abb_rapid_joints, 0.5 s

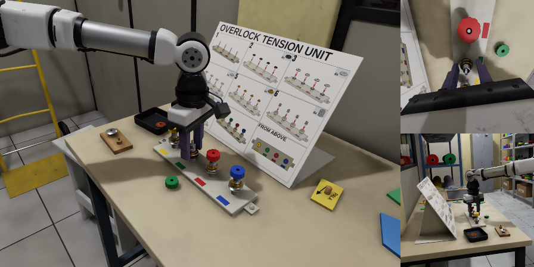R joints -52 92 99 90 88 81 -146, 792 70 45, 0 -1 -100, -95 -32 0, 40. Torso joints 597. Camera 478 -342 417, 54 65 -54, 78 -62 3
MoveAbsJ [-52.0,91.6,98.8,90.0,88.0,80.9,-146.2], vmax, fine, tool0;
g_MoveTo 39.8;
Set_torso [597.3];

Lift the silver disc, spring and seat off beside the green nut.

MoveAbsJ [-51.9,91.8,98.5,89.9,87.8,81.1,-146.2], vmax, fine, tool0;
g_MoveTo 24.8;
